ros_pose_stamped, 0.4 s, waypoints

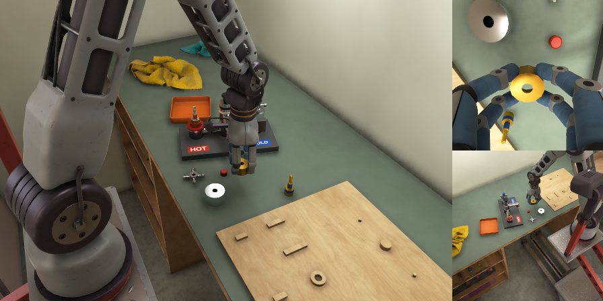R 689 125 71, -1 0 -100, 35 94 0, 17, tips 19 -17 145, 18 16 146, -18 16 146, -18 -17 146. Base. Camera 348 -484 690, 34 69 -64, 90 -44 -1
pose: {position: {x: 0.6890, y: 0.1252, z: 0.0706}, orientation: {x: -0.180, y: -0.984, z: 0.001, w: 0.004}}
gripper: {position: 0.0169}
thumb: {thumb_x: 0.0190, thumb_y: -0.0166, thumb_z: 0.1453}
index: {index_x: 0.0184, index_y: 0.0163, index_z: 0.1458}
middle: {middle_x: -0.0184, middle_y: 0.0164, middle_z: 0.1456}
ring: {ring_x: -0.0184, ring_y: -0.0174, ring_z: 0.1459}
base: {forward: 0.0000, left: 0.0000, turn_left: 0.000}

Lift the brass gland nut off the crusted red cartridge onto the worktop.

pose: {position: {x: 0.6919, y: 0.0984, z: 0.0247}, orientation: {x: -0.181, y: -0.984, z: 0.003, w: 0.002}}
gripper: {position: 0.0023}
thumb: {thumb_x: 0.0180, thumb_y: 0.0019, thumb_z: 0.1373}
index: {index_x: 0.0204, index_y: -0.0127, index_z: 0.1308}
middle: {middle_x: -0.0164, middle_y: -0.0116, middle_z: 0.1316}
ring: {ring_x: -0.0164, ring_y: 0.0136, ring_z: 0.1299}
base: {forward: 0.0001, left: 0.0000, turn_left: 0.000}
